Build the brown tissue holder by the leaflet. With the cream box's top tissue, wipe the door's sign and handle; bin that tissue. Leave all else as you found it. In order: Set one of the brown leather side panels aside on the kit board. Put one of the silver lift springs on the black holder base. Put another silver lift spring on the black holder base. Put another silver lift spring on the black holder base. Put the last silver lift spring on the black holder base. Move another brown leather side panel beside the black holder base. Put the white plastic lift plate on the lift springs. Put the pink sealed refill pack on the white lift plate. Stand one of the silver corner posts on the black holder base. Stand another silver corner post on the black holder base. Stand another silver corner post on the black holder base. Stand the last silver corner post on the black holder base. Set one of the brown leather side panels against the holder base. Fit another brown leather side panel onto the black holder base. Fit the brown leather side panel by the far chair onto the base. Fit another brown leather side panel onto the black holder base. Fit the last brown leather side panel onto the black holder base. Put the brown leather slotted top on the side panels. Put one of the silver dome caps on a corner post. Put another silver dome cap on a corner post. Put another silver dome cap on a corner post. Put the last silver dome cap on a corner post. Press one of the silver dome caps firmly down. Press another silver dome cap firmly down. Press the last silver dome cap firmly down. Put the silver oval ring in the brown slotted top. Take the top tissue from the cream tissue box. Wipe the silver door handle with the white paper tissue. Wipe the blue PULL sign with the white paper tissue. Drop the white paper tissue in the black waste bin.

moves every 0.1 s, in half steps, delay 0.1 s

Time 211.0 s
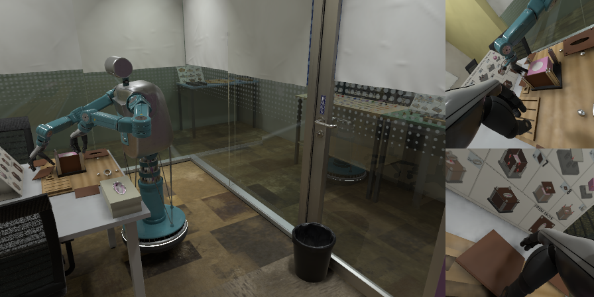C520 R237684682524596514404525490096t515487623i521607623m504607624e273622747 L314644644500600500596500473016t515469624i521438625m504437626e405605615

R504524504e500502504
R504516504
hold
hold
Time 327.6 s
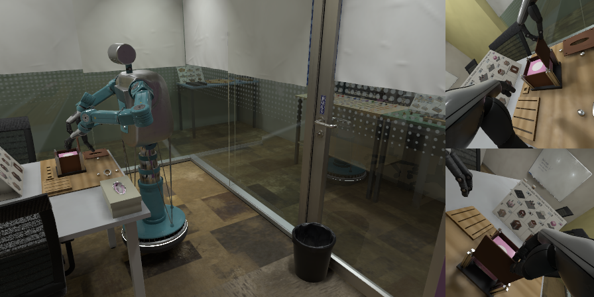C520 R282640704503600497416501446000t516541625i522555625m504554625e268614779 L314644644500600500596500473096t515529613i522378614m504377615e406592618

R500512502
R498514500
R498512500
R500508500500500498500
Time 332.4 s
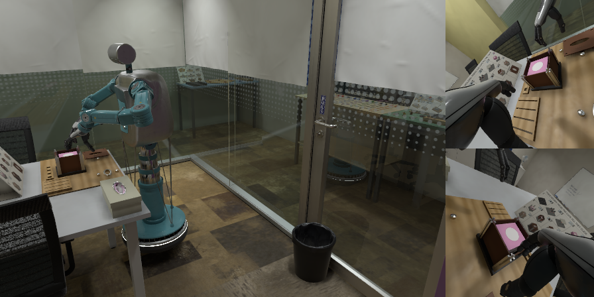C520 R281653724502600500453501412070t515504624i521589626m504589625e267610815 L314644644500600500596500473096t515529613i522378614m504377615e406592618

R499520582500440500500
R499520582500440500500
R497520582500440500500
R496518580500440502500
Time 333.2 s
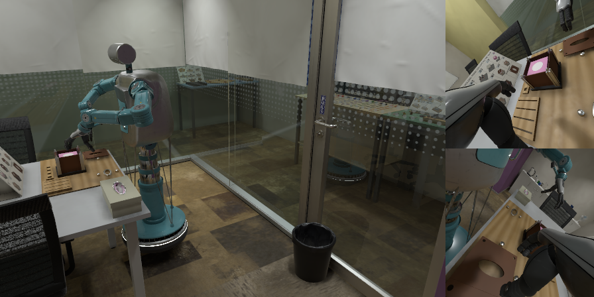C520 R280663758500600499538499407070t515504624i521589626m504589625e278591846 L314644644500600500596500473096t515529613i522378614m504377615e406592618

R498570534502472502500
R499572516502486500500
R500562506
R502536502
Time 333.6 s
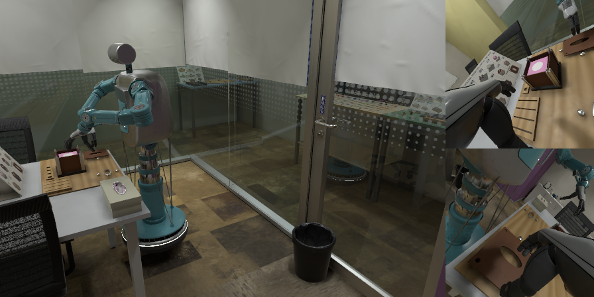C520 R280676763500600500549500413070t515504624i521589626m504589625e278594845 L314644644500600500596500473096t515529613i522378614m504377615e406592618

hold
hold
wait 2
R498504500
R498520500
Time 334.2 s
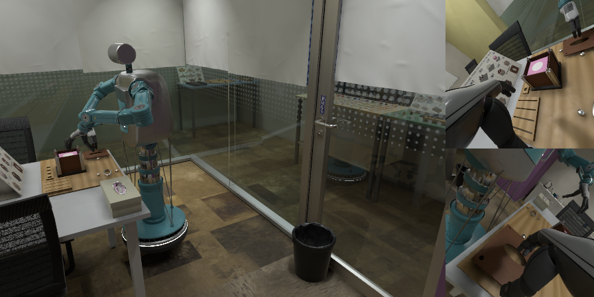C520 R280679763500600500549500413070t515504624i521589626m504589625e277596844 L314644644500600500596500473096t515529613i522378614m504377615e406592618

R498538498
R500540498
R500532500
R500518500
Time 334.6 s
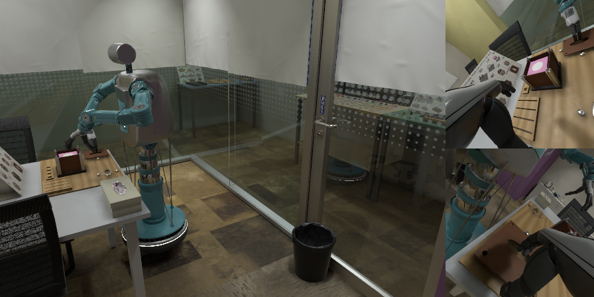C520 R280685763500600500549500413070t515504624i521589626m504589625e277599842 L314644644500600500596500473096t515529613i522378614m504377615e406592618

Re494498494
hold
hold
hold
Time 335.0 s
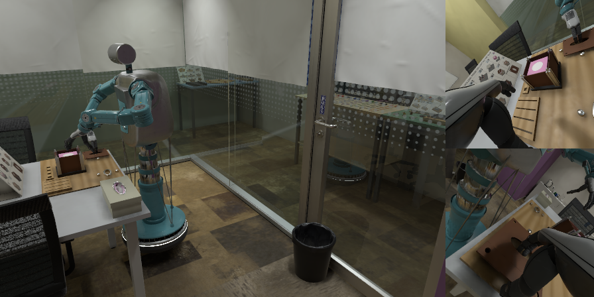C520 R280687763500600500549500413070t515504624i521589626m504589625e276600841 L314644644500600500596500473096t515529613i522378614m504377615e406592618

Rt500503500i500498500m500497500
Rt500505500i500496500m500495500
Rt500505500i500496500m500495500
Rt500505500i500496500m500495500
Rt500504500i500496500m500495500
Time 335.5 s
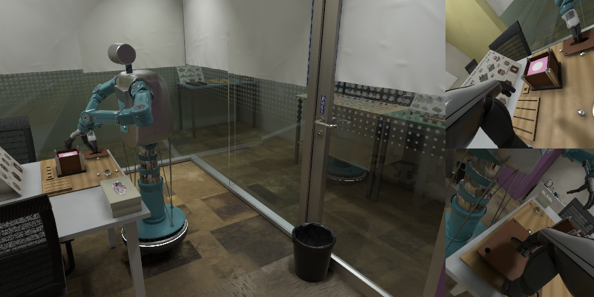C520 R280687763500600500549500413063t515508624i521586626m504585625e276600841 L314644644500600500596500473096t515529613i522378614m504377615e406592618

Rt500504500i500496500m500495500
Rt500499500i500496500m500500501
Ri500495500m500501500
Rt500501500i500500499m500499500
Rt500508500i500497500m500497500
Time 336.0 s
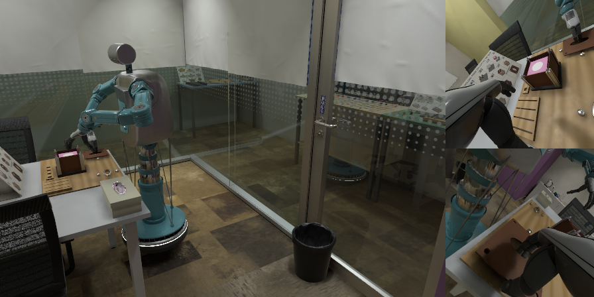C520 R280687763500600500549500413057t515509624i521581625m504582625e276600841 L314644644500600500596500473096t515529613i522378614m504377615e406592618

Rt501515499i500494499m500495499
Rt501518498i500491499m500494499
Rt501516498i500491499
Rt501517498i500489499m500493499
R500490500
R500480500
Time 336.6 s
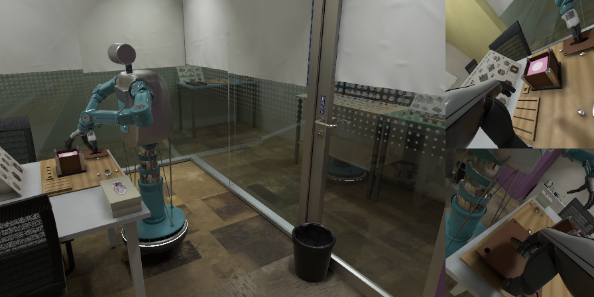C520 R280687763500600500549500413054t516512624i521581625m504581625e276600841 L314644644500600500596500473096t515529613i522378614m504377615e406592618

R500476500
R500478500
R500486500
R500494500500500498500
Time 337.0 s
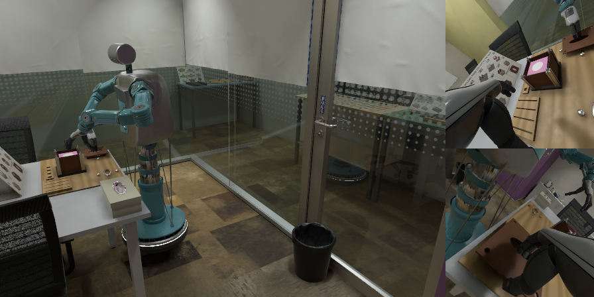C520 R280682763499600500549500413054t516512624i521580625m504581625e276597842 L314644644500600500596500473096t515529613i522378614m504377615e406592618

hold
hold
R500470500
R500440500
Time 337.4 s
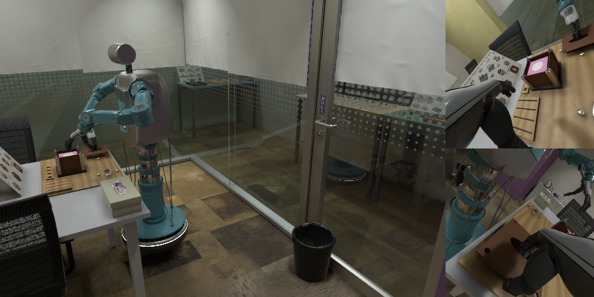C520 R280682763500600500549500413054t516512624i521580625m504581625e276597842 L314644644500600500596500473096t515529613i522378614m504377615e406592618

R500420500
R500412500
R500408496
R497412484
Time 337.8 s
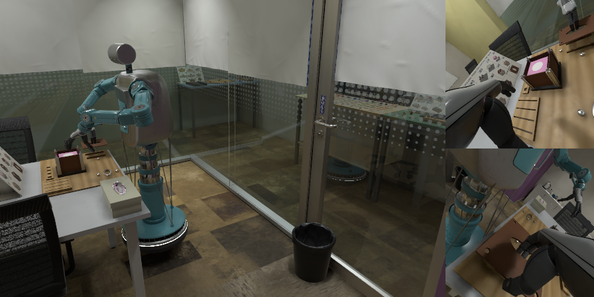C520 R280667763500600500549500413054t516512624i521580625m504581625e278591846 L314644644500600500596500473096t515529613i522378614m504377615e406592618

R489432455
R482454423
R477478403500498500500e441522417
R476492393
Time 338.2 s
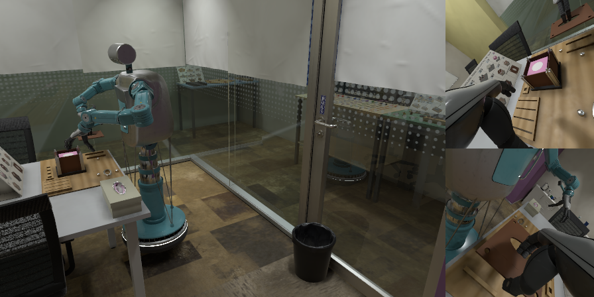C520 R278652754500600500549500413054t516512624i521580625m504581625e274590842 L314644644500600500596500473096t515529613i522378614m504377615e406592618

R476500391
R476502391
R474500389
R474500389498498500500
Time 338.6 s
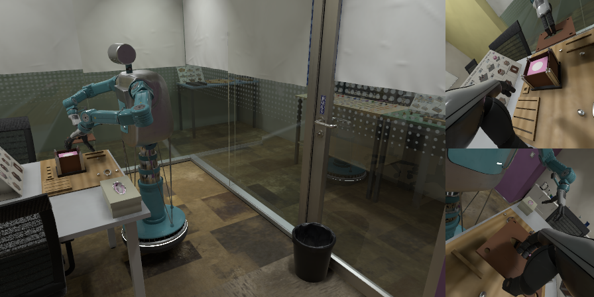C520 R272651728500600500550500413054t516512624i521580625m504581625e261596815 L314644644500600500596500473096t515529613i522378614m504377615e406592618

R476502393e482508395
R476502397
R481506417
R487510441
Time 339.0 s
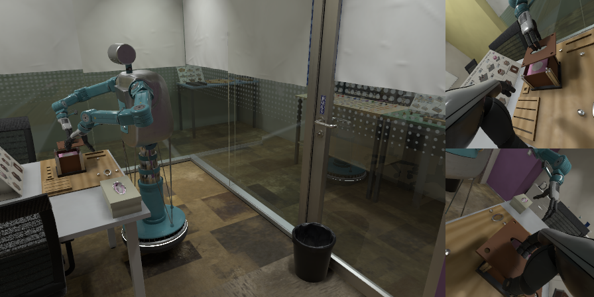C520 R267652706501600500551500414054t516512624i521580625m504581625e259598793 L314644644500600500596500473096t515529613i522378614m504377615e406592618

R492508470
R495504490
hold
hold
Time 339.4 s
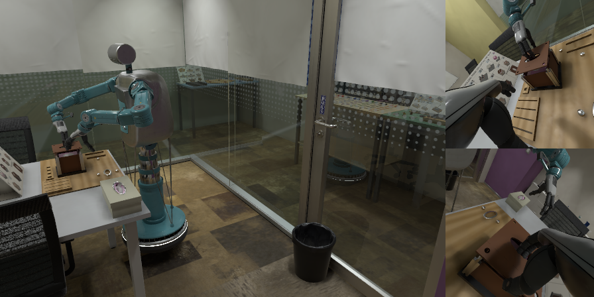C520 R266653700500600500551500414054t516512624i521580625m504581625e260598789 L314644644500600500596500473096t515529613i522378614m504377615e406592618

R500510500498500502500
R500520500
R500520500498500500500
R500514500
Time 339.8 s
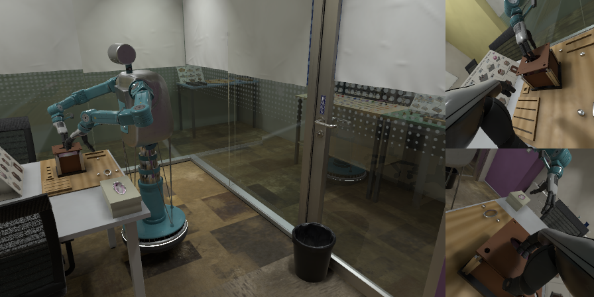C520 R266655700499600499551500414054t516512624i521580625m504581625e260600790 L314644644500600500596500473096t515529613i522378614m504377615e406592618

R500510500
R500506500
R500504500
R500506500
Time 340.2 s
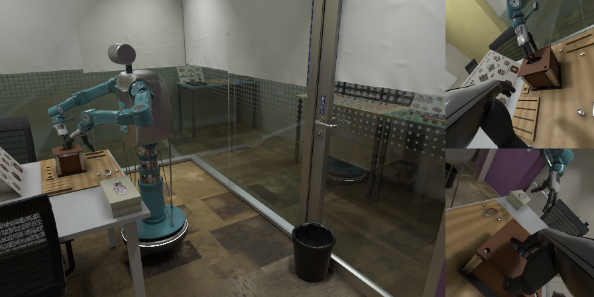C520 R266658700500600499551499414054t516512624i521580625m504581625e260601790 L314644644500600500596500473096t515529613i522378614m504377615e406592618

R500510500
R500510500
R500506500
hold
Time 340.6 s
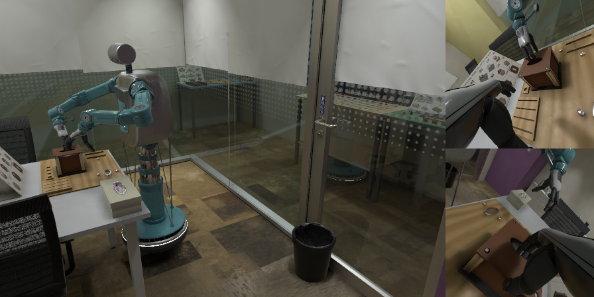C520 R265659700500600499551499414054t516512624i521580625m504581625e261602789 L314644644500600500596500473096t515529613i522378614m504377615e406592618

hold
R502506500
R502510500
R500508500
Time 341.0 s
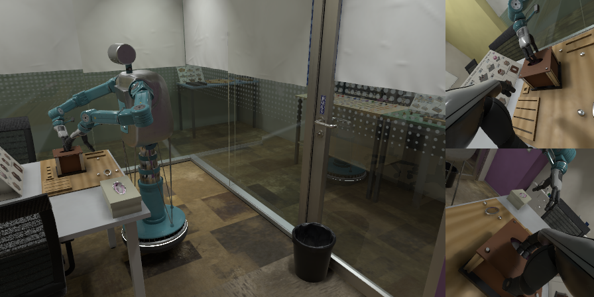C520 R266660700500600499551499414054t516512624i521580625m504581625e261602789 L314644644500600500596500473096t515529613i522378614m504377615e406592618

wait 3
Rt500508499i500495499m500496499
Rt499500500i500499500m500499500
Rt500499500i500501500m500501500
Rt500499500i500502500m500502500
Rt500499500i500503500m500503500
Rt500498500i500503500m500503500
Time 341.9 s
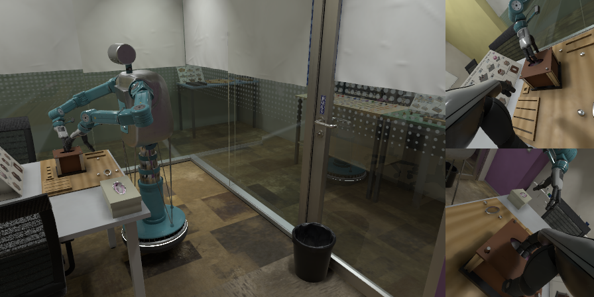C520 R266661700500600499551499414058t515509624i521583625m504583626e261603789 L314644644500600500596500473096t515529613i522378614m504377615e406592618

Rt500496500i500505500m500505500
hold
Rt500498500m500502500
hold
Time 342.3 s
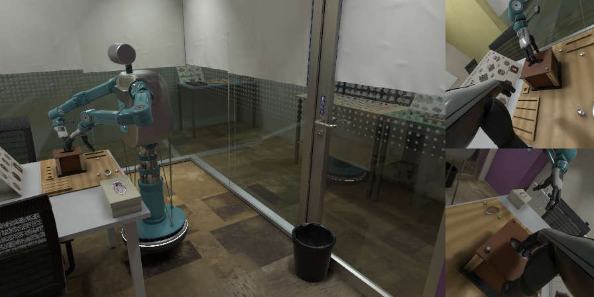C520 R266661700500600499551499414066t515506624i521587625m504587626e261603789 L314644644500600500596500473096t515529613i522378614m504377615e406592618

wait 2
R500472500
R500446506
R500448534e488468539
R500468570
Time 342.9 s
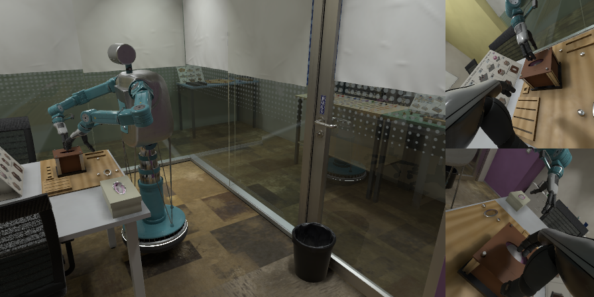C520 R266653703499600499551499414066t515506624i521587625m504587626e259599793 L314644644500600500596500473096t515529613i522378614m504377615e406592618

R501488596
R502500608502500500500
R502506610
R500510608
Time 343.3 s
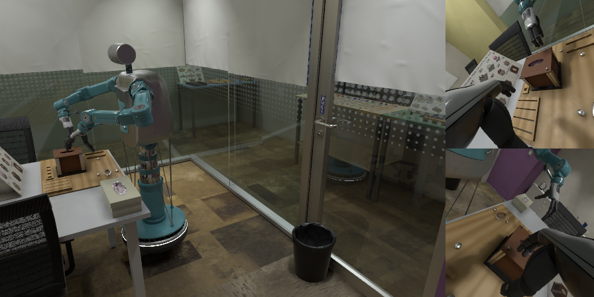C520 R266652724499600499550500414066t515506624i521587625m504587626e261596814 L314644644500600500596500473096t515529613i522378614m504377615e406592618

R501530592502500498500
R500552568e523502553
R500568538e513512521
R499574514
